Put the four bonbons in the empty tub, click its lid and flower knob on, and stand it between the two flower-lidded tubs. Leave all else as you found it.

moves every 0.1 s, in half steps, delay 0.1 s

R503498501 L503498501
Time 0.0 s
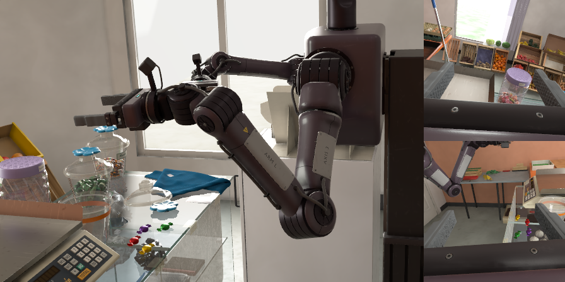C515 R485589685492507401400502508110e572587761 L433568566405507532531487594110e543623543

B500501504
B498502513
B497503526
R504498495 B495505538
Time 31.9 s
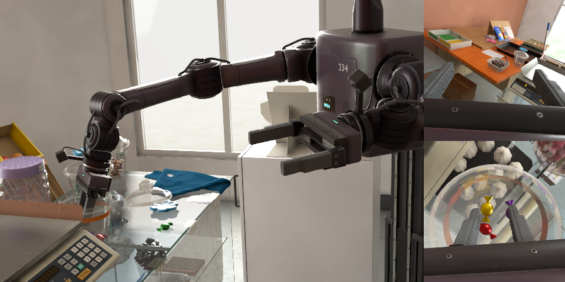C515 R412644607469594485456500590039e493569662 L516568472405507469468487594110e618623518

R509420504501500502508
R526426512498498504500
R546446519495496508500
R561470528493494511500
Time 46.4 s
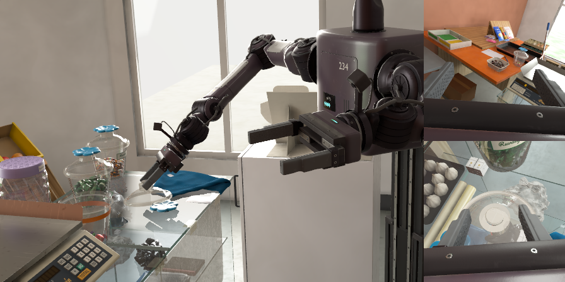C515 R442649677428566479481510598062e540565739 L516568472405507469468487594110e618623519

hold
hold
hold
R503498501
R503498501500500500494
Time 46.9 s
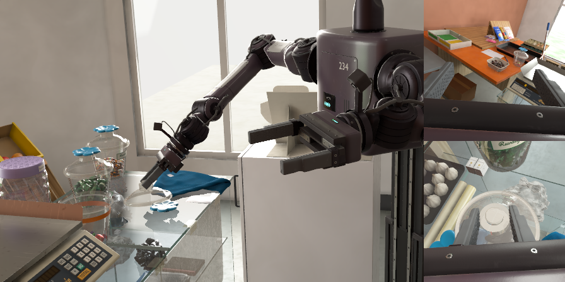C515 R443649677428566479481510598039e541565739 L516568472405507469468487594110e618623519

hold
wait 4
R501488495
R501472486
R499450471501498502500
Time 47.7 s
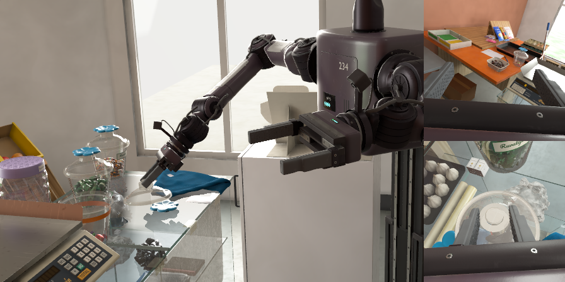C515 R442646675428566479481510598039e541565739 L516568472405507469468487594110e618623519

R496432455502498503500
R494426440505496504500
R492428428505496504500
R490434417504496502500
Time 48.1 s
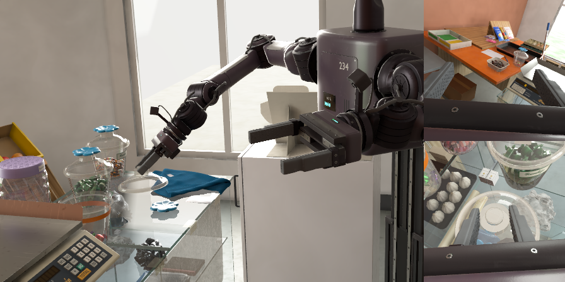C515 R441631663427565479478507597039e536565737 L516568472405507469468487594110e618623519

R490442413504496502500e431504462
R490448410505498504500e422498451
R489454408503498505500
R489464404505496504500
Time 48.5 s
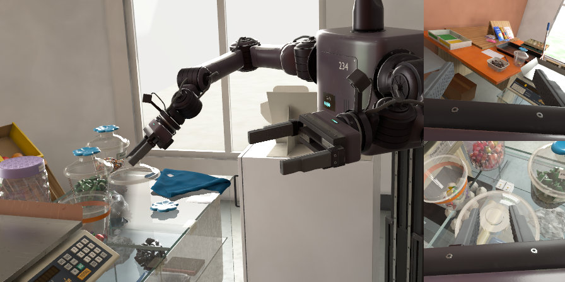C515 R438620643426563479476504597039e521566727 L516568472405507469468487594110e618623519

R491470403505496504500
R490476401502496503500
R490486406502496503500
R493494427
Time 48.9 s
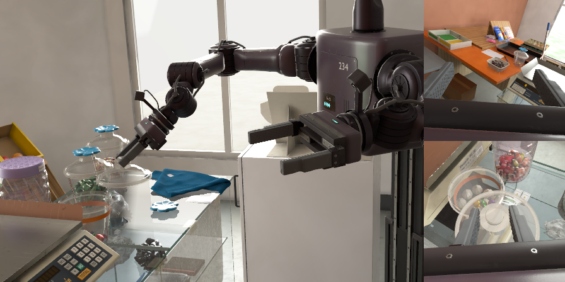C515 R435615621425562478473500596039e505566710 L516568472405507469468487594110e618623519

R497500453501498502500
R499500479
hold
hold
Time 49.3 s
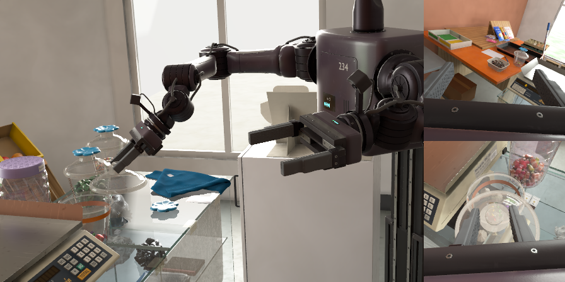C515 R434615614424562478472499596039e501566705 L516568472405507469468487594110e618623519

hold
hold
R503500501
R495500499
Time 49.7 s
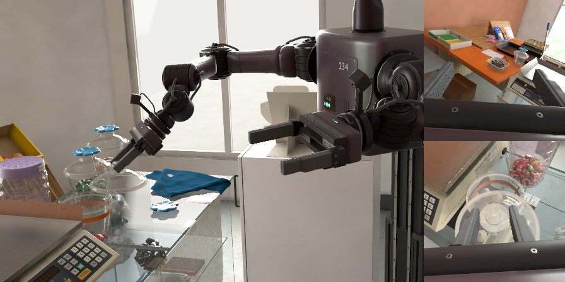C515 R434615614425562478472500596039e501566705 L516568472405507469468487594110e618623519

R478498495
R457498491
R437500484500500500500e484494465
R433504482
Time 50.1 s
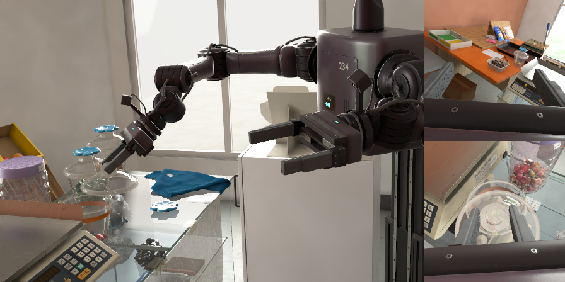C515 R425615611425562478472499596039e499566700 L516568472405507469468487594110e618623519

R441506484
R456512489
R474518495
R488520500
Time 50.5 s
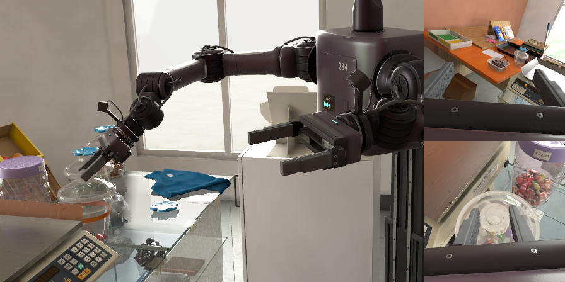C515 R414619608425562478472499596039e497567694 L516568472405507469468487594110e618623519

R497518502
R501516502
R503516501
R504514502
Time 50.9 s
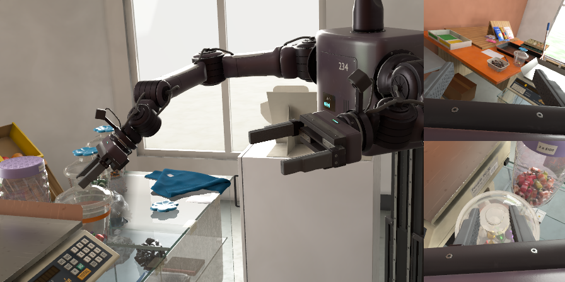C515 R413623608425562478472499596039e497569694 L516568472405507469468487594110e618623519

R502510503
R502506503
R502506503
hold
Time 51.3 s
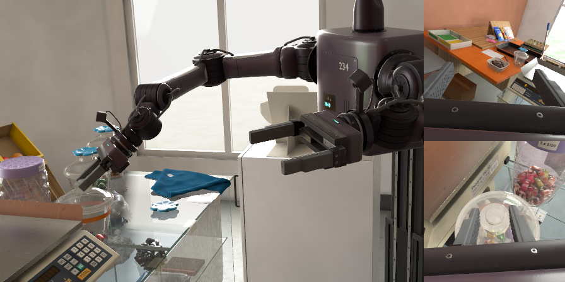C515 R413623608424562478472500596039e497569694 L516568472405507469468487594110e618623519

R502506503502500499500
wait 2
R502510503
R502514503
R502522503
R502528503
R502532503
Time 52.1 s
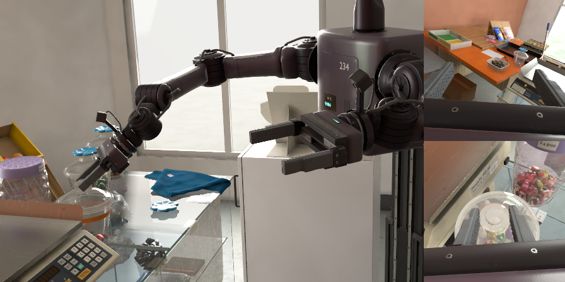C515 R413623608424561478472500596039e497569694 L517568472405507469468487594110e618623519

R502536503
hold
hold
R502526503
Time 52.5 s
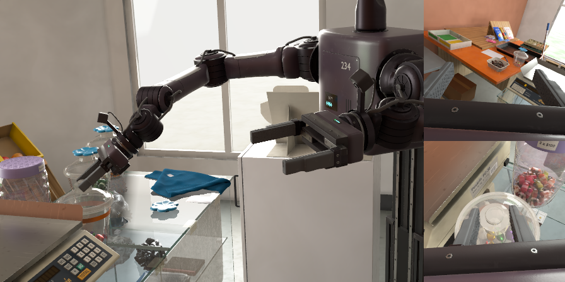C515 R413624608423560478472500596040e497570694 L517568472405507469468487594110e618623519

R502516503
R502506503
R502498503504500495527
R504498502502500496500
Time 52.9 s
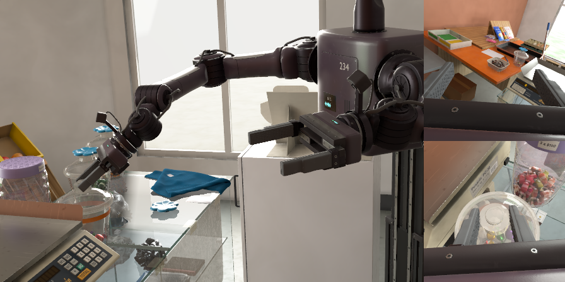C515 R413623608424561479472499596039e497569693 L516568472405507469468487594110e618623518

R505498504
hold
hold
hold
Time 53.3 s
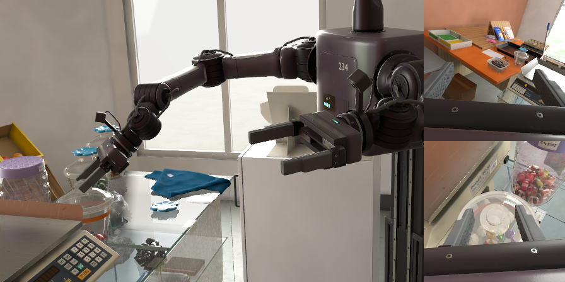C515 R413623608425562479472499596067e497569693 L516568472405507469468487594110e618623519

hold
R501498502
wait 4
R500498504
hold
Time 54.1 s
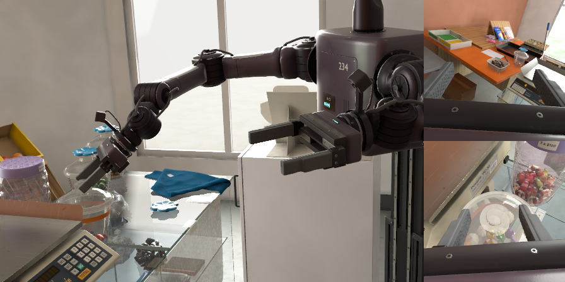C515 R413623608425562479472499596067e497569693 L516568472405507469468487594110e618623519

R502498503
hold
hold
R508484505
R515470510500500500528
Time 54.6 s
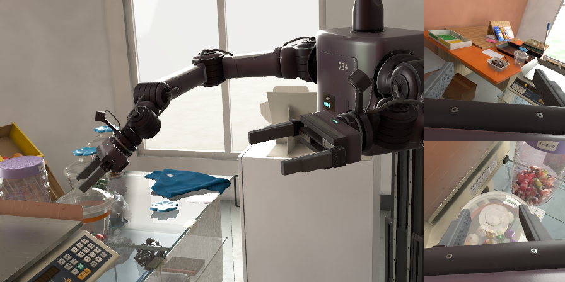C515 R414622609425562479472499596067e497569694 L516568472405507469468487594110e618623519

R530464526
R546470545498498501500
R557494559498496501500
R562518568500496500500
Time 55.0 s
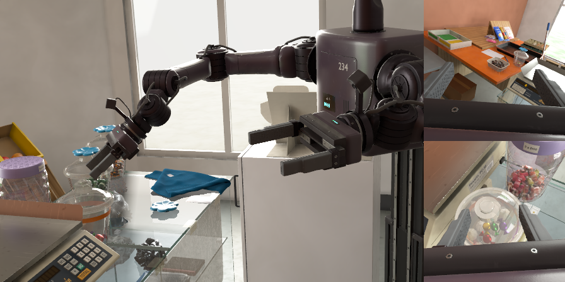C515 R423617617425562477471499596079e502567705 L516568472405507469468487594110e618623519

R561532571500496500500e548502572
R560538569500496500500e552500571
R561540566500496500500
R563542565500496500500
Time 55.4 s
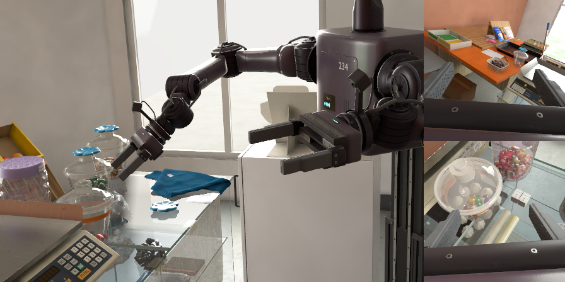C515 R436625632425562475468499595095e514568722 L516568472405507469468487594110e618623519

R561542566500496500500
R561542566500496500500
R561544566500494500500
R560544564
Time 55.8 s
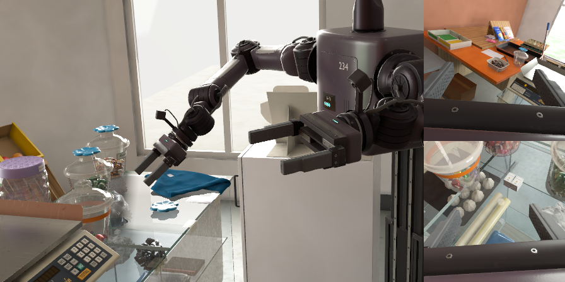C515 R450635646426562473465499594095e531567734 L516568472405507469468487594110e618623519

R558542565498496501500
R556540562498496501500
R545530548500496500500
R530518531
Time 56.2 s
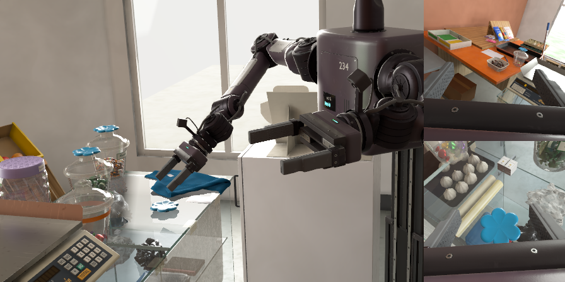C515 R461643659427562470462499592095e545563740 L516568472405507469468487594110e618623519

R515508514
hold
hold
hold
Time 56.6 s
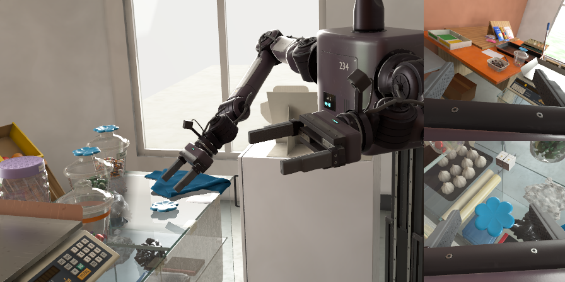C515 R463644661427562470462499592095e547563741 L516568472405507469468487594110e618623519

hold
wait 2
R502500499
hold
hold
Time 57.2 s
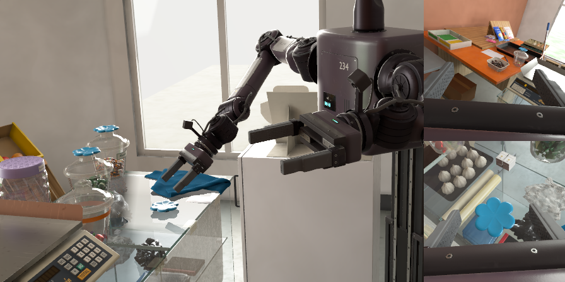C515 R463645661427562470462499592095e547563741 L516568472405507469468487594110e618623519

hold
R496508498
R489520493
R479536489
R474546488499500503500
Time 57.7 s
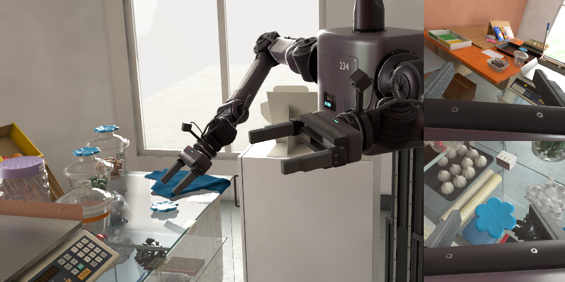C515 R461648660427562470462500592095e541565739 L516568472405507469468487594110e618623519

R481546492
R492540495
R499528498
R503516501
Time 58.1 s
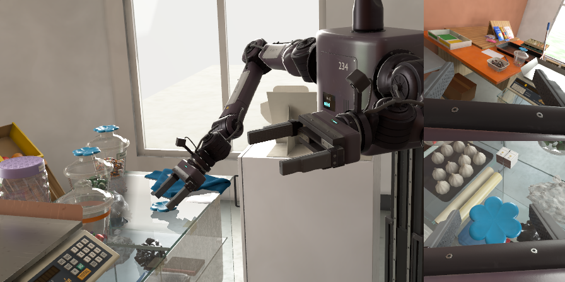C515 R457658658427561470462499592095e534570736 L516568472405507469468487594110e618623519

hold
hold
R501500502500500500472
hold
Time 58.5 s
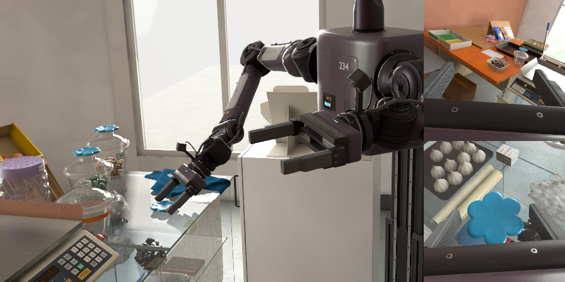C515 R457659658427561470462499592095e534570736 L516568472405507469468487594110e618623519

hold
hold
hold
hold
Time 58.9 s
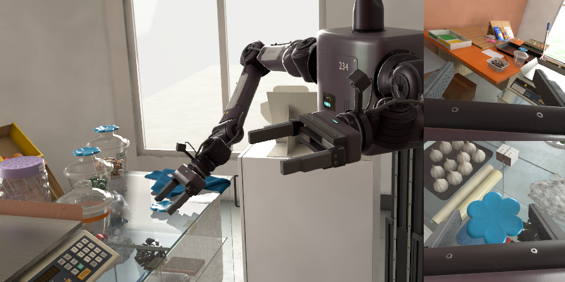C515 R457659658427561470462499592079e534570736 L516568472405507469468487594110e618623519

hold
hold
R502498499500500500492
hold
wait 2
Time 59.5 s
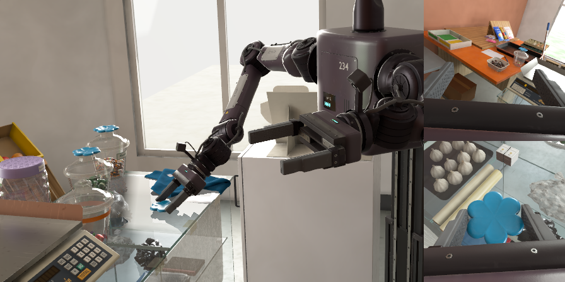C515 R457659658427561470462499592073e534570736 L516568472405507469468487594110e618623519

R499482494
R492460484
R484436470
R479418457
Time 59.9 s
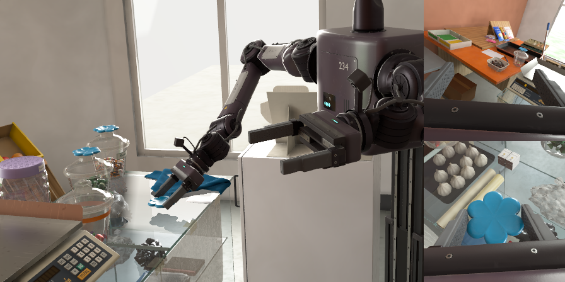C515 R455651654427561470462499592073e535569736 L516568472405507469468487594110e618623519

R472410447500502500500
R469410441
R468414440e448492468
R469418437
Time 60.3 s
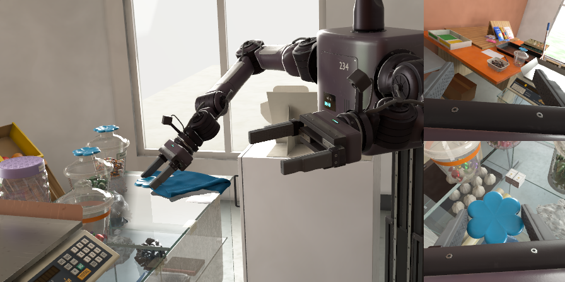C515 R448632641426561470462500593073e527568732 L516568472405507469468487594110e618623519

R465420435
R464426433500502500500
R462434429
R463444427
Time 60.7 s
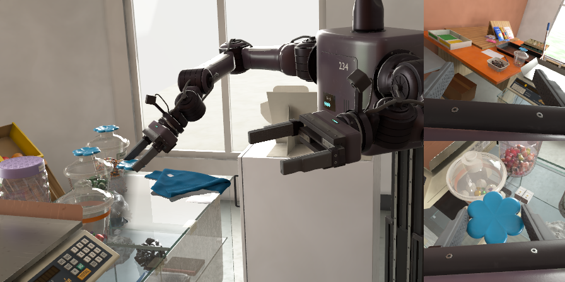C515 R439616626426561471463500593073e513565720 L516568472405507469468487594110e618623519

R471464440502502499500
R481482460
R491494482
R499496498499500503500
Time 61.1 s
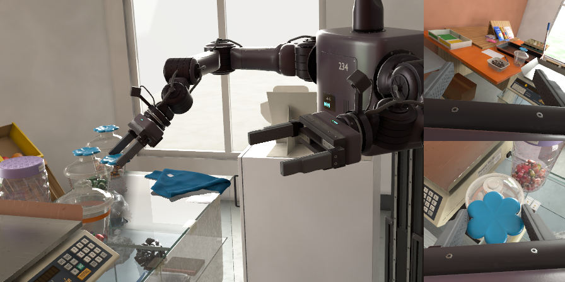C515 R434611616426562472464499593073e504564710 L516568471405507469468487594110e618623519

hold
hold
R501500502
hold
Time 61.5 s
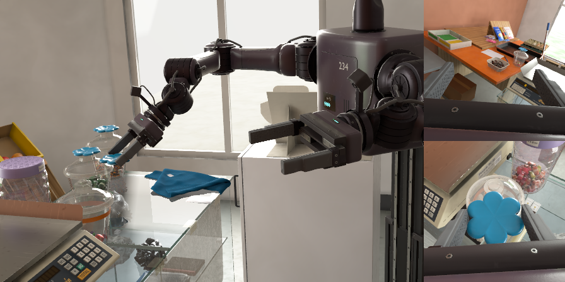C515 R434610616426561472464499593073e505564710 L516568472405507469468487594110e618623519

hold
R501500502
hold
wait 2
R501498502
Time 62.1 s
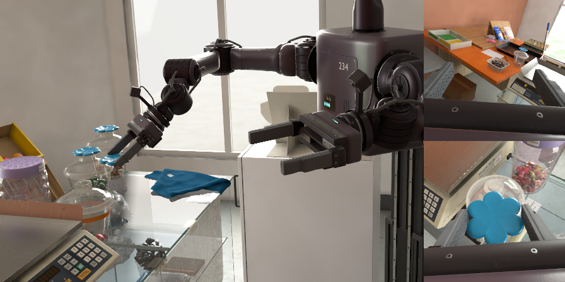C515 R434611616426561472464499593073e504564710 L516568472405507469468487594110e618623519

R492498498
R477498493
R458498485
R440498478499500498500
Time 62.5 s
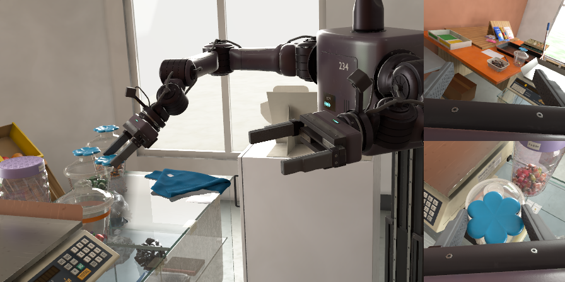C515 R428611614426561472464499593073e503564707 L516568472405507469468487594110e618623519

R436504475e474498457
R443508479e480498459
R458512485e485500467
R477518493e491506477
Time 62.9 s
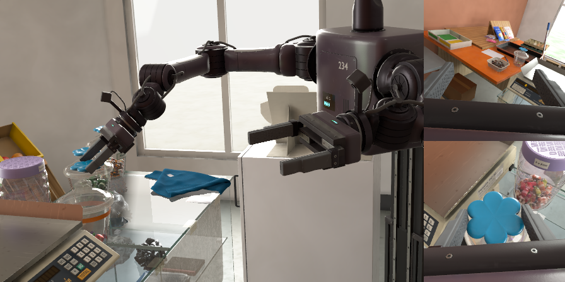C515 R415613609426562472464500593073e498564698 L516568472405507469468487594110e618623519

R490518499e494510490
R498518501
R499518503
R502518503
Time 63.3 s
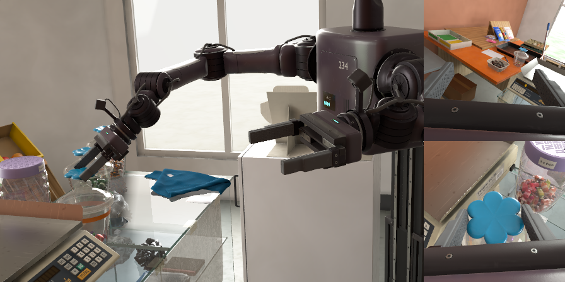C515 R414617608426561472464499593073e498566697 L516568472405507469468487594110e618623519

R502512503
R504510502
R502512503
hold
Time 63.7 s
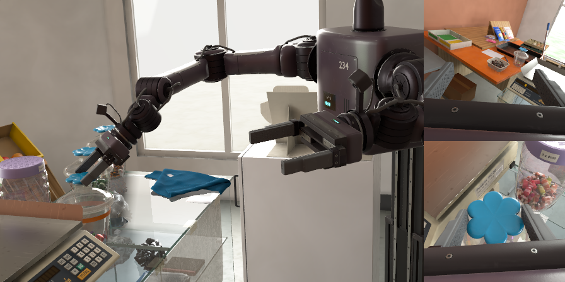C515 R414619608426561472464499593073e498567697 L516568472405507469468487594110e618623519

R501504502
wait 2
R501508502
R502512503
R502518503
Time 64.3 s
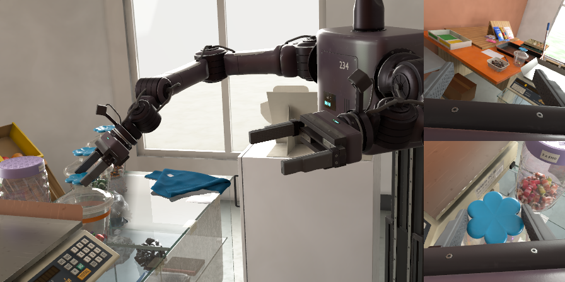C515 R414619608426561472464500593073e498567697 L517568472405507469468487594110e618623519

R501526502
R502530503
R502532503
R500534504
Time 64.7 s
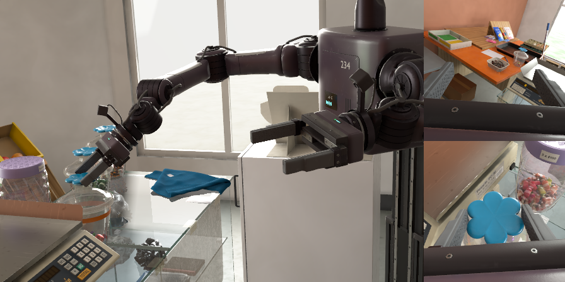C515 R414619608425559471465500593073e498567697 L517568472405507469468487594110e618623519

hold
hold
R502538503
R502542503
R502548503
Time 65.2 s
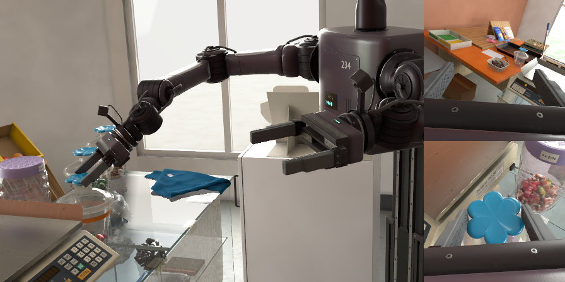C515 R414620608424559472465500594073e498568697 L517568472405507469468487594110e618623519

R500556504503498493500
R500560504
R500562504
R500564504
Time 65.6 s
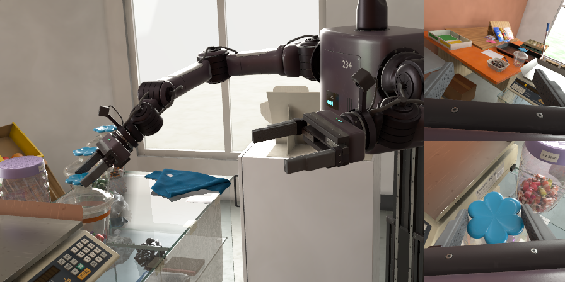C515 R414620608424558471464500593073e498568697 L518568472405507469468487594110e618623519

hold
hold
R500556504
R500546504
R500528504
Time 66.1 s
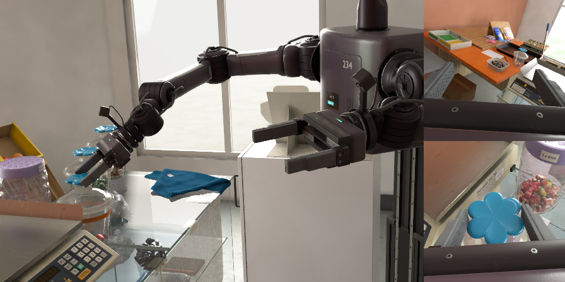C515 R414620608424558471464500593073e498568697 L518568472405507469468487594110e618623519

R502510503
R505492504
R511478510
R529464529502504499500
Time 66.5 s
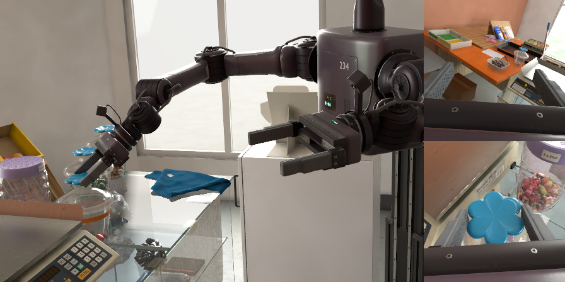C515 R414619608426561472464500593073e498567698 L516569471405507469468487594110e618623519

R549458550498508501500
R558464570498508501500
R556472585500510500500
R549478592500510500500
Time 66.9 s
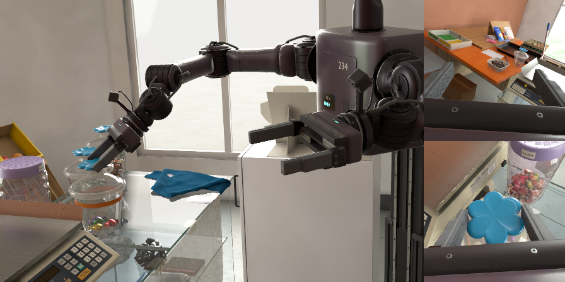C515 R424611620425561475469500595073e505564711 L517568472405507469468487594110e618623519

R542482596499510503500
R539484600500512500500
R538484601500512500500
R534486603500510500500
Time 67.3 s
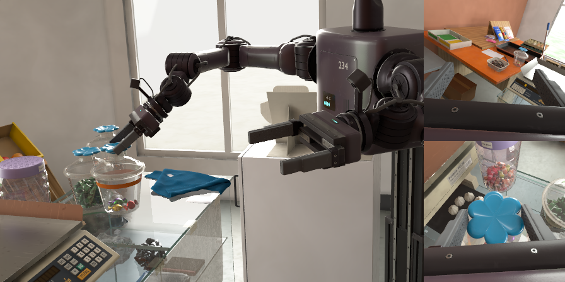C515 R433607641423561482477500597073e519563726 L516568472405507469468487594110e618623519

R530490604500510500500
R525490604498510501500
R522492606499510503500
R517496606501510502500e585504537
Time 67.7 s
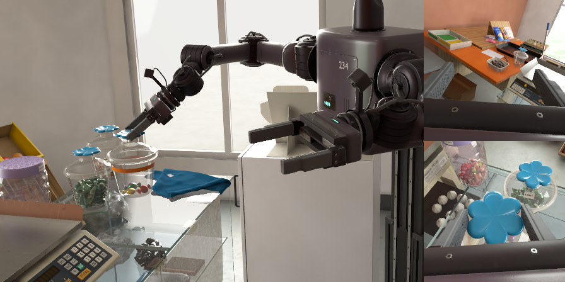C515 R439605664421560487484500599073e539563738 L516568472405507469468487594110e618623519

R515498606500510500500
R510500606500512500500
R506504606500512500500
R499508603501510502500
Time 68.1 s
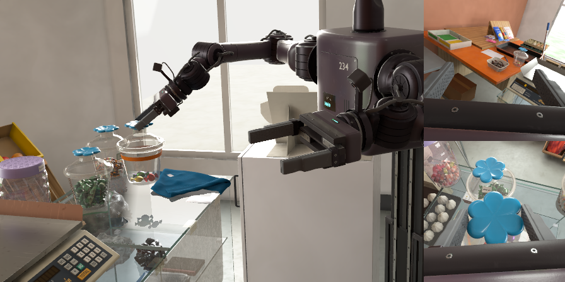C515 R441605688420560494493500600073e556563743 L516568472405507469468487594110e618623519

R493510597501510502500e541500506
R490510576500508500500e521504504
R491508547500504500500e508506502
R497504523e503500498
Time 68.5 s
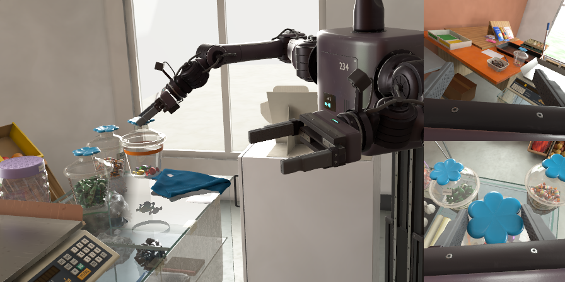C515 R439608707420560499499500600073e562564743 L516568472405507469468487594110e618623519

R501500506501502502500
hold
hold
hold
